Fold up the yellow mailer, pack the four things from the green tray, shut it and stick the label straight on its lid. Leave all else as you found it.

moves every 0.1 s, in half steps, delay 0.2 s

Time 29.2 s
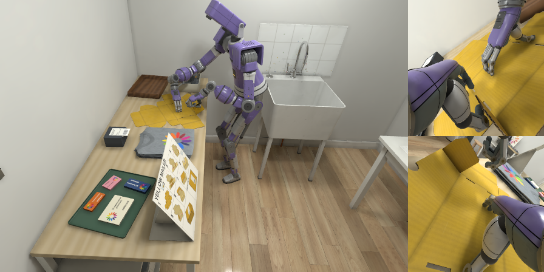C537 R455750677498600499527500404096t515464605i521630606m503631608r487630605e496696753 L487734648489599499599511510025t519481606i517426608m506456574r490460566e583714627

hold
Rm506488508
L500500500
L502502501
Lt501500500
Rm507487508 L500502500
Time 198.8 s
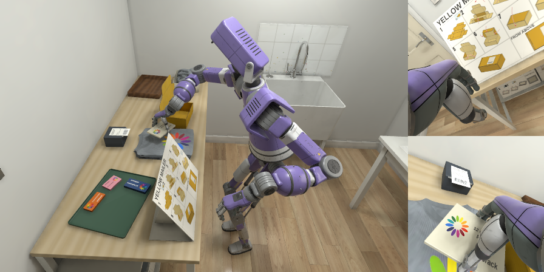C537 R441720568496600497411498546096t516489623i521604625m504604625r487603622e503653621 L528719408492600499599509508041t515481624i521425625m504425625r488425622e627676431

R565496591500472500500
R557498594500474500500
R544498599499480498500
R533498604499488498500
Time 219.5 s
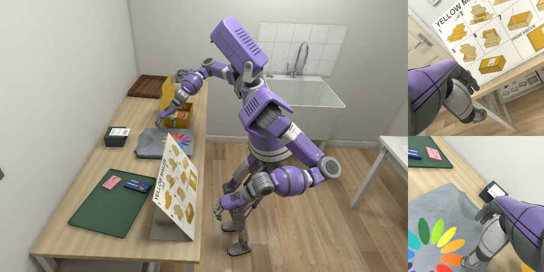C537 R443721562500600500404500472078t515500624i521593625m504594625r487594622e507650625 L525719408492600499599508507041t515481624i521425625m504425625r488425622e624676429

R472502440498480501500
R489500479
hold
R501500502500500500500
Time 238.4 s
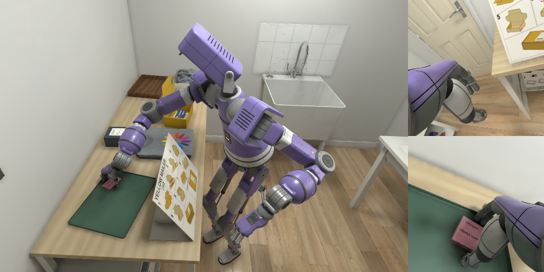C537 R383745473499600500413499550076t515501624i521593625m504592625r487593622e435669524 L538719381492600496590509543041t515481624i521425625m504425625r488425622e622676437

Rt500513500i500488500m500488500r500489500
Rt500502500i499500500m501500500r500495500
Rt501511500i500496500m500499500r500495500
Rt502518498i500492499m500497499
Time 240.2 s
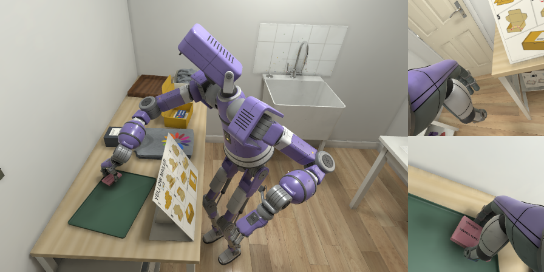C537 R385733475499600500413499549050t515514624i521580625m504580625r487580622e432664532 L538719381492600496590509543041t515481624i521425625m504425625r488425622e622676437

R533466532500472498500
R535474534500468500500
R537480536500468500500
R540482537502468498500
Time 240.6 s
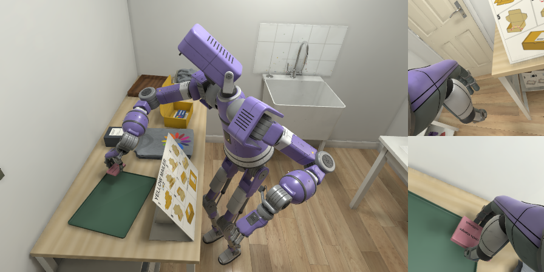C537 R392725482499600500406499533050t515515624i521579625m504580625r487580622e431658546 L538719381492600496590509543041t515481624i521425625m504425625r488425622e622677437

R537484534502470498500
R525488522500480498500
hold
R500500500500498500500
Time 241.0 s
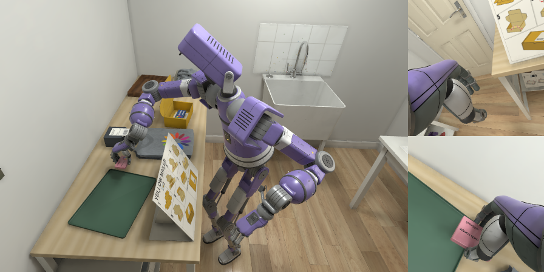C537 R399721488500600500401500513050t515515624i521579625m504580625r487580622e433655558 L538719381492600496590509543041t515481624i521425625m504425625r488425622e622677437

hold
hold
B499500499
B493499491
B483497476
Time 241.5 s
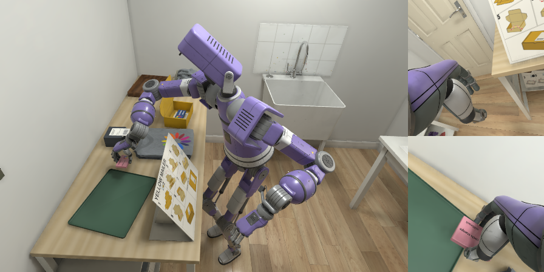C537 R399721488499600500401499512050t515515624i521579625m504580625r487580622e433655559 L538719381492600496590509543041t515481624i521425625m504425625r488425622e622677437

B472496458
B462495444
B455495435
B452495430
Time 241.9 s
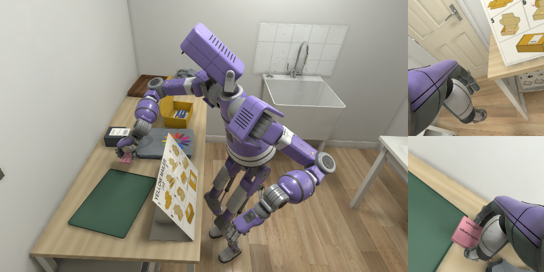C537 R404721505500600500402500521050t515515624i521579625m504580625r487580622e448655576 L534719386492600497593508535041t515481624i521425625m504425625r488425622e623676435

B452495431
B456495436
B464495447
B476497463
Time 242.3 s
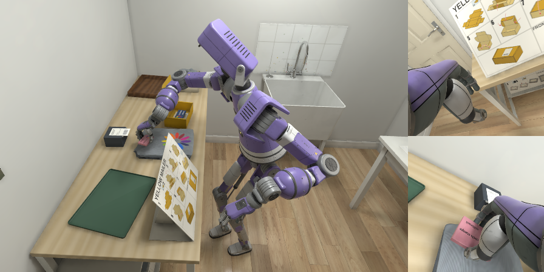C537 R425721543500600500408500540050t515515624i521579625m504580625r487580622e481655604 L529719401492600498598508516041t515481624i521425625m504425625r488425622e625677432

B487498480
hold
Rt498522496i501487499
hold
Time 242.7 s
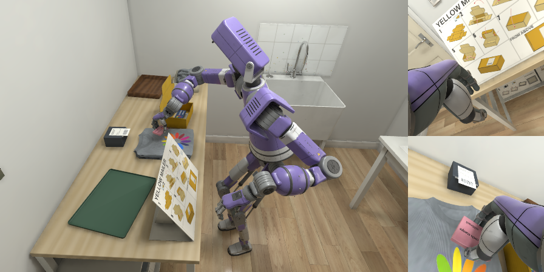C537 R437721559499600500412499548050t515515624i521579625m504580625r487580622e495655612 L527719409491600499599509507041t515481624i521425625m504425625r488425622e626677430

hold
hold
R524498539500492500500
R549496578500482500500t501523496i499488498r500496499
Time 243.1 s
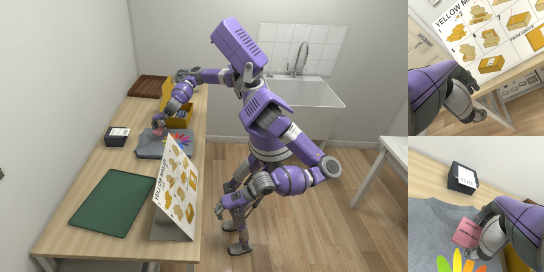C537 R436721559500600500412500548050t513514624i522579626m504580625r488580622e494655612 L527719408491600499599509507041t515481624i521425625m504425625r488425622e625677430

R563496600500478500500
R563494600500478500500
R558496596499478498500
R552496597499480498500
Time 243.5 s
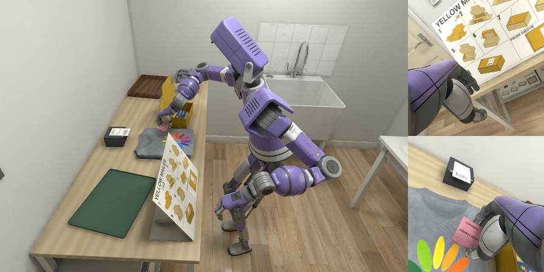C537 R446721574499600500407499537050t513514624i521579626m504580625r487580622e512650629 L527719409491600499599509507041t515481624i521425625m504425625r488425622e625677430

R544498604500484500500
R534498606500490500500
R524498613500492500500t502522496
R515500611499494498500
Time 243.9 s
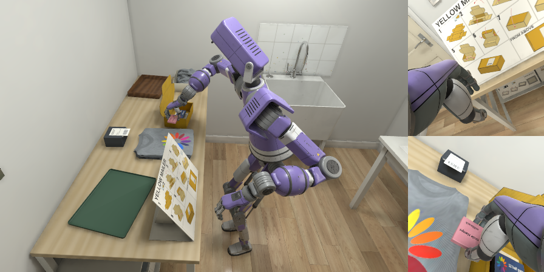C537 R456720595499600500403499524050t513514624i521579626m504580625r487580622e533642639 L527719409491600499599509507041t515481624i521425625m504425625r488425622e625677430

R514500616500496500500
R512502613500496500500e548482505
R512510601500496500500e535490504
R507522583500496500500
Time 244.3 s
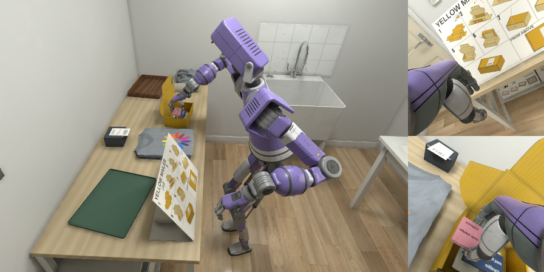C537 R460720619500600500402500520050t514514624i521579626m504580625r487580621e546636641 L527719408491600499599509507041t515481624i521425625m504425625r488425622e625677430

R505550553
R504578521
R499570503
R500552500
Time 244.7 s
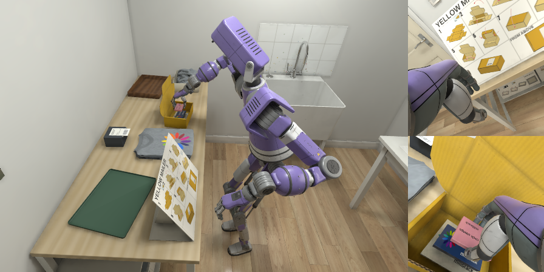C537 R461727633500600500402500518050t514514624i521579626m504580625r487580621e545637641 L527719409492600499599509507041t515481624i521425625m504425625r488425622e625676430

R500526500
hold
hold
hold
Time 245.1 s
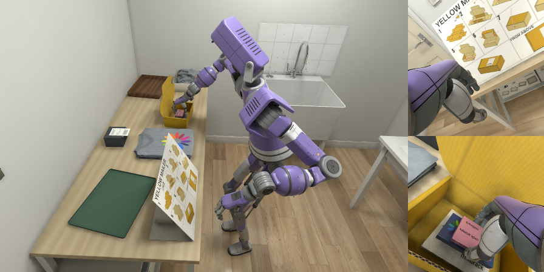C537 R461736634500600500402500518050t514514624i521579625m504580625r487580621e541640641 L527719408491600499599509507041t515481624i521425625m504425625r488425622e625676430

Rt501517498i500491499m500495499r500497500
Rt500506500i500497500m500498500r500499500
Rt500499500i500501500m500501500r500501500
Rt500499500m500502500r500502500
Rt500499500i500502500m500502500r500502500
Rt500498500i500502500m500502500r500503500
Rt500494500i500506500m500505500r500506500
Rt500492500i500508500m500507500r500507500
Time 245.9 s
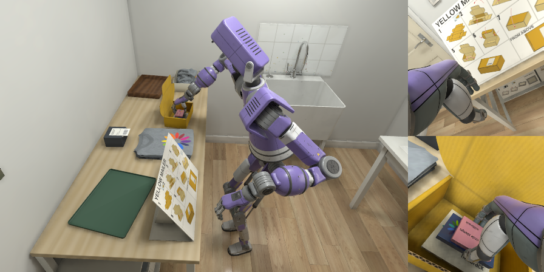C537 R461736633500600500402500518055t514512624i521582626m504582625r487582622e541640641 L527719408491600499599509507041t515481624i521425625m504425625r488425622e625676430

R500500500i500506500
Rt501497500
R500496500
R500476500
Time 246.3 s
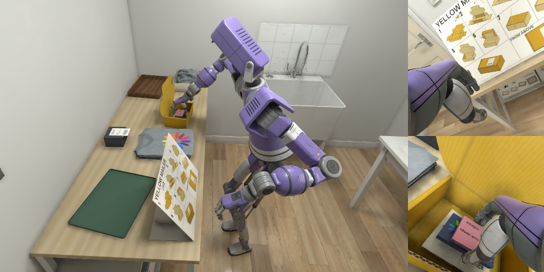C537 R461736633500600500402500518070t514504625i521589626m504589625r487589622e541640641 L527719408491600499599509507041t515481624i521425625m504425625r488425622e625676430

R499450498t500501500
R501430490
R502426477500498500500t500502500i500498500m500498500r500498500
R506440449500494500500t500503500i500499500m500499500
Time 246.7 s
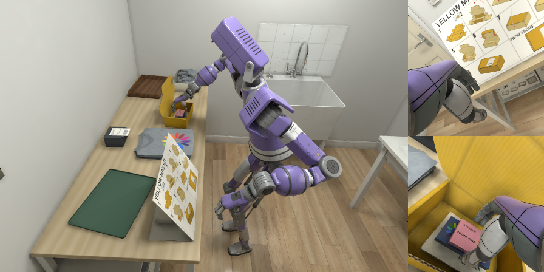C537 R461730633500600500402500518070t515504625i521589626m504589625r487589622e546637641 L527719409491600499599509507041t515481624i521425625m504425625r488425622e625676430

R507460420500490500500t500509500i500495500m500497500r500496500
R506474404500490500500t500503500i500497500m500497500e497508499
R507478401500490500500t500504500i500497500r500497500e490512499
R504480398498488501500t500499500m500498500e484512501
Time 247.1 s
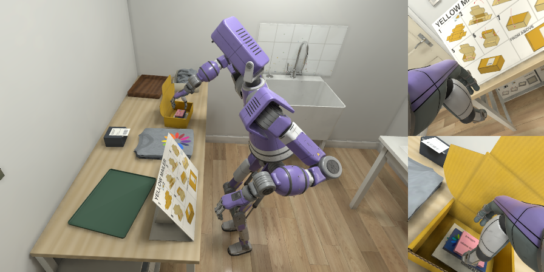C537 R462718621500600501401500513062t515510625i521586626m504587625r487586622e549635641 L527719408491600499599509507041t515481624i521425625m504425625r488425622e625676430

R501480400498484504500t500503500i500498500r500497500
R499484397499482506500t500510499i500494500m500497500
R500486398500482507500t500502500i500496500m500496500r500497500
R499484401500482507500t500504500i500497500
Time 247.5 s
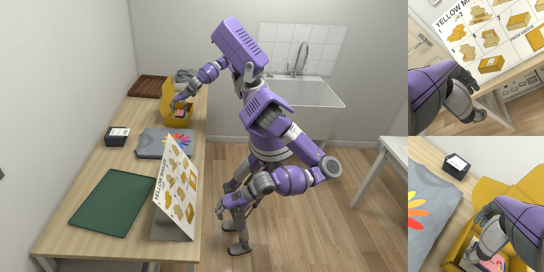C537 R463714600498600500400498504058t515512625i521584626m504585625r487583622e544638641 L527719409491600499599509507041t515481624i521425625m504425625r488425622e625676430

R498484400498480508500t500498500r500498500
R497484398498480508500m500498500r500498500
R498486407500482507500
R498490437
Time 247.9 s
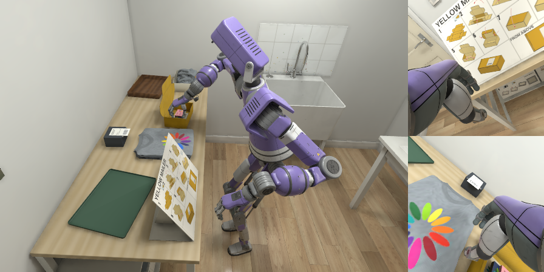C537 R462711580492600499401492491050t515516624i521580626m504581625r487581622e533641639 L527719408492600499599509507041t515481624i521425625m504425625r488425622e625676430

R500496477498496501500
hold
hold
hold
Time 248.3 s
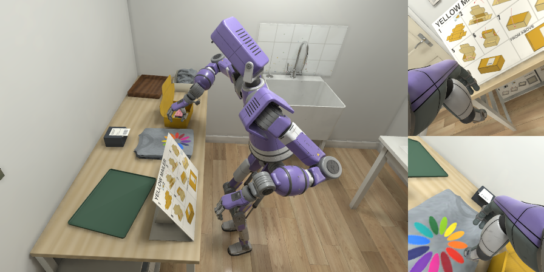C537 R462709569489599498402489484050t515515624i521580626m504580625r487580622e528643637 L527719408492600499599509507041t515481624i521425625m504425625r488425622e625676430

B501498499
B501495498
B500492496
B499488494
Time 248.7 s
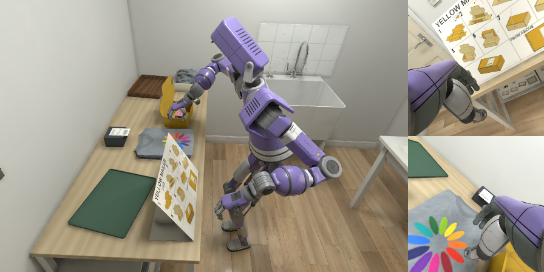C537 R462709570489599498402489484050t515515624i521580626m504580625r487580622e528643638 L526719409491600499599509507041t515481624i521425625m504425625r488425622e625676431

B499484492
B499481491
B499478489
B499475487
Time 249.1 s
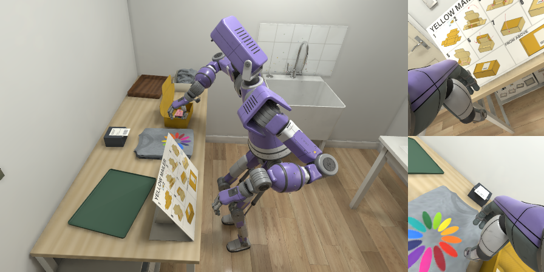C537 R463709578489599498402489486050t515515624i521580626m504580625r487580622e530643645 L523719416491600499600509505041t515481624i521425625m504425625r488425622e622676436

B499472486
B499470485
B499467484
B499465482
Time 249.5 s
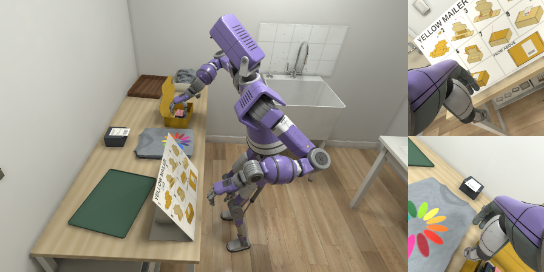C537 R464709594489599499401489490050t515515624i521580626m504580625r487580622e534643658 L518719429491600500600509501041t515481624i521425625m504425625r488425622e618676445

B499464482
B498462481
B498461481
R502500499 B498459479
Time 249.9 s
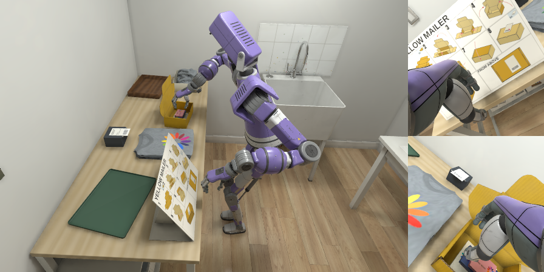C537 R466709614489599499401489495050t515515624i521580626m504580625r487580622e540643674 L512719447492600500600508496041t515481624i521425625m504425625r488425622e612676458

B498459479
B498459479
B499459480
B499459479
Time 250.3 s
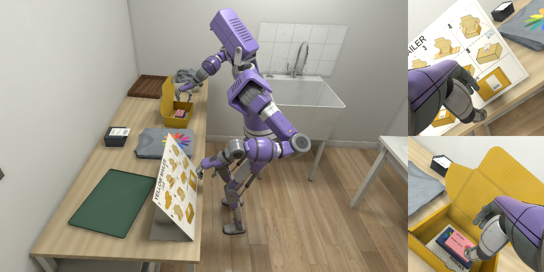C537 R470709637489599500401489501050t515515624i521580626m504580625r487580622e547643693 L506719468492600501599508490041t515481624i521425625m504425625r488425622e607676472

B498460480
B498460480
B498462481
B499464482
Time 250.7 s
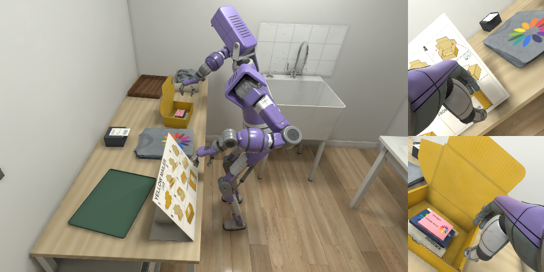C537 R476709660489599500401489507050t515515624i521580626m504580625r487580622e556643711 L501719489492600501598508484041t515481624i521425625m504425625r488425622e602676487

B499466483
B499468484
B499471485
B499473486
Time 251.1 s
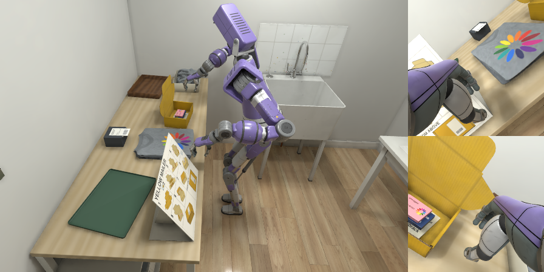C537 R481709679489599501401489512050t515515624i521580626m504580625r487580622e564643726 L498719506492600501597508479041t515481624i521425625m504425625r488425622e599676500

B499477488
B499480490
B499482492
B499485493
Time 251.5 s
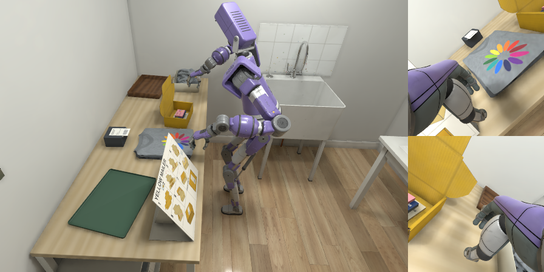C537 R486709692489599501402489516050t515515624i521580626m504580625r487580622e570643736 L497719519492600502597508476041t515481624i521425625m504425625r488425622e597676509

B500489494
B500493496
hold
hold
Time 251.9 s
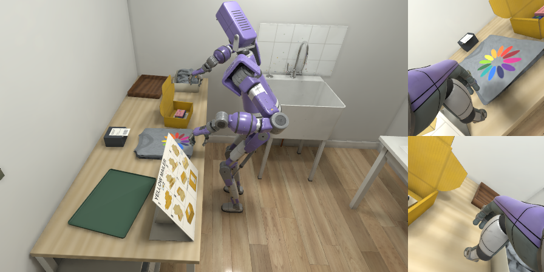C537 R488709698489599501402489517050t515515624i521580626m504580625r487580622e573643741 L496719525492600502596509474041t515481624i521425625m504425625r488425622e597676513

hold
hold
hold
hold
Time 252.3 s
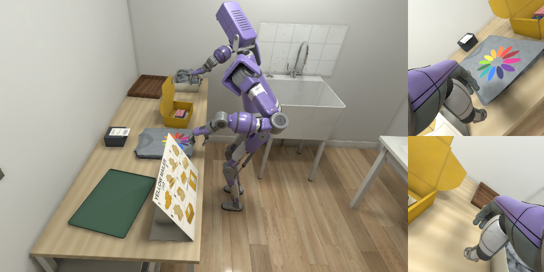C537 R488709698489599501402489517050t515515624i521580626m504580625r487580622e573643741 L496719525492600502596509474041t515481624i521425625m504425625r488425622e597676513

E512501
E538503
E573505
E603507
E621508
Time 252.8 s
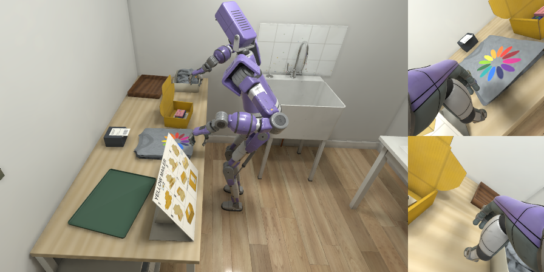C537 R488709698489599501402489517050t515515624i521580626m504580625r487580622e573643741 L496719525492600502596509474041t515481624i521425625m504425625r488425622e597676513

E620508
E601507
E566505
hold
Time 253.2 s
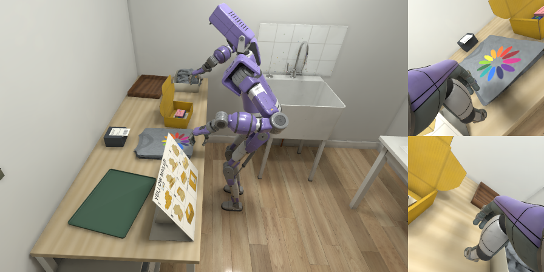C537 R488709698489599501402489517050t515515624i521580626m504580625r487580622e573643741 L496719525492600502596509474041t515481624i521425625m504425625r488425622e597676513

hold
hold
hold
hold
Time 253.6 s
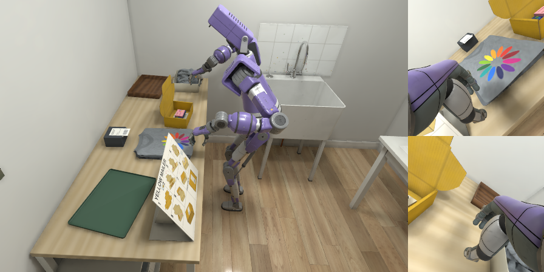C537 R488709698489599501402489517050t515515624i521580626m504580625r487580622e573643741 L496719525492600502596509474041t515481624i521425625m504425625r488425622e597676513

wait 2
Rt500497500i500503500m500501500
Rt500490501i500511501m500507501r500504501
Rt500484501i500517501m500517501r500511501
Rt500479499i500521498m500519500r500521501
Rt500483498m500519499r500518499
Rt500489498i500508498r500512499
